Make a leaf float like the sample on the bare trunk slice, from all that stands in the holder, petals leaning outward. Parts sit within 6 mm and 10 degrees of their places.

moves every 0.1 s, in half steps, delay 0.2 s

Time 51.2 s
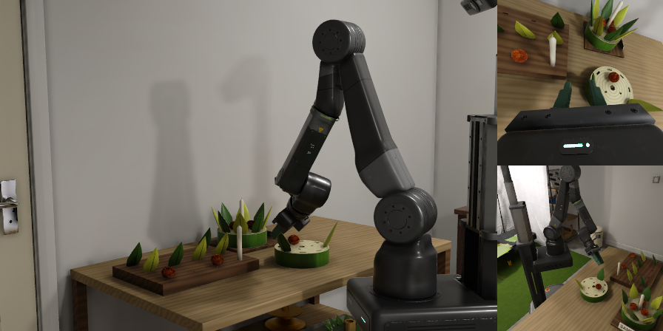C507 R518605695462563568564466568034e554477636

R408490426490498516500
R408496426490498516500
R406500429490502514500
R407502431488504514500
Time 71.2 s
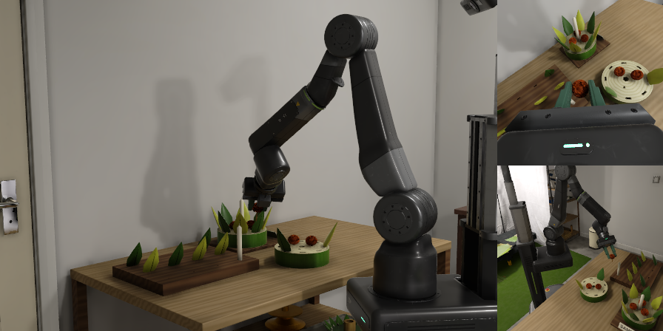C507 R508590707485563576599510511031e561474635

R598538545495516491500
R583558537493514490500
R563570526491510490500
R536566514491504492500
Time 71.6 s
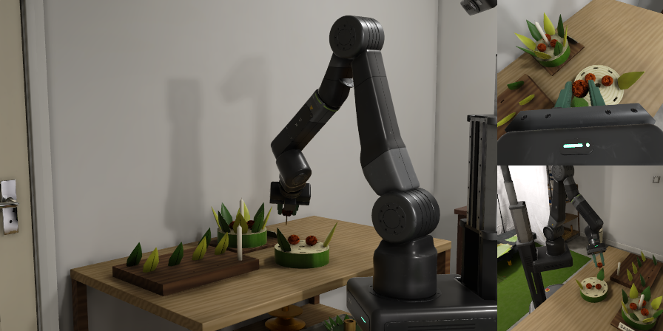C507 R529596717497565576600505499031e565474641

R516554503494500495500
R506536498
R501520497499500498500
R501508497
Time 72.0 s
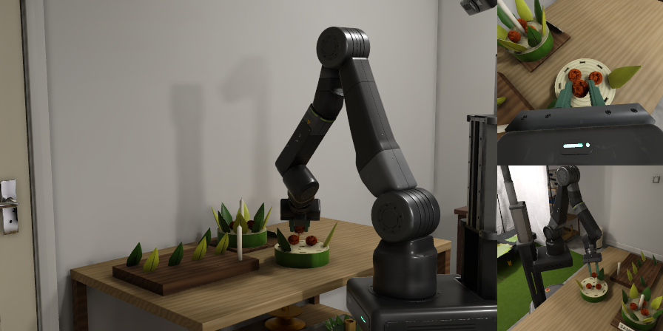C507 R536610720502570572600501496031e558480652

hold
R501500497
hold
hold
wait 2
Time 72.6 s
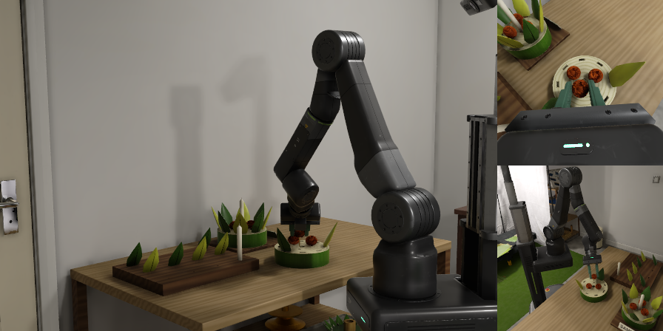C507 R536612720503570572600500496031e556481654

hold
R499500498
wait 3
R499500498
R499504498
R499506498
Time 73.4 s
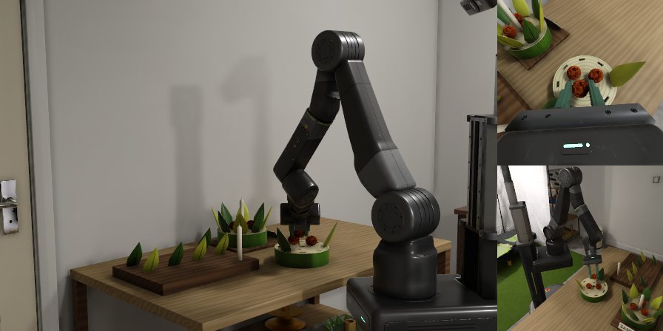C507 R536612720503570572600500496031e556482654

R501506497
R501506497
R501506497
R499506498
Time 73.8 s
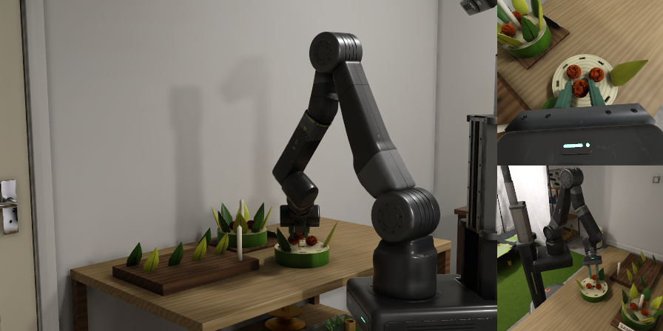C507 R536613720503570572600500496031e554482655

R501508497
R501508497
R499508498
R499506498
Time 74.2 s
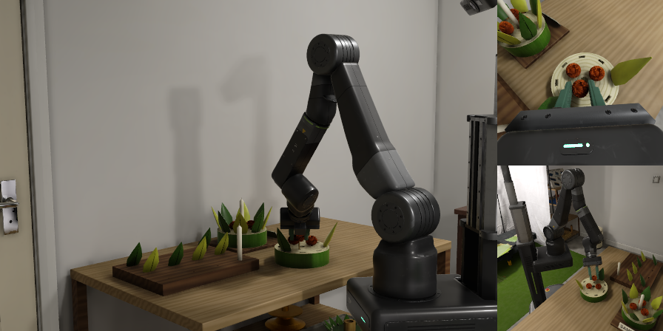C507 R536615720503570572600500496031e553483656

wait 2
R501498497
hold
R501502497
R501510497
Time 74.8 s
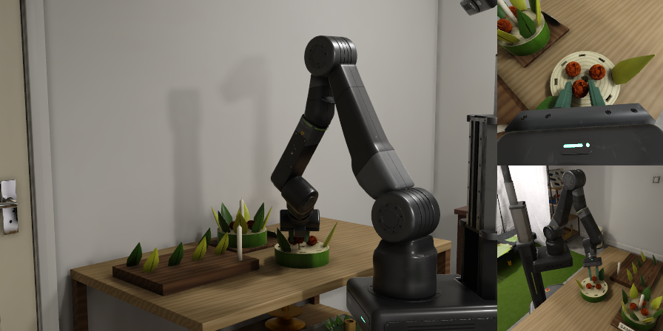C507 R536616720503570572600500496031e552484657

R499516498
R499516498
R501512497
hold
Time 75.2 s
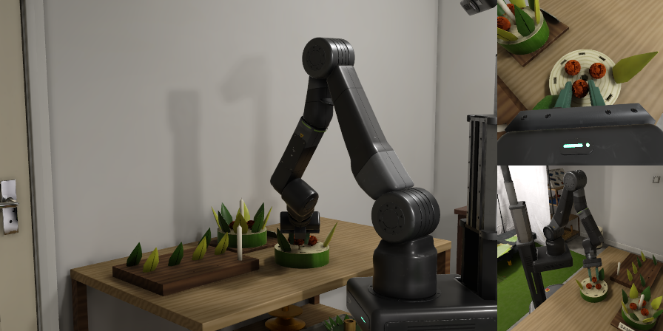C507 R536618720503570572600500496031e550486659

hold
hold
R500498500500500500510
hold
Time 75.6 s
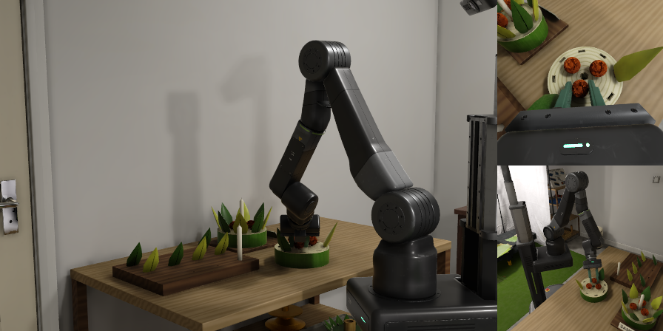C507 R536620720503570572600500496031e548487660

hold
hold
R501500497
hold
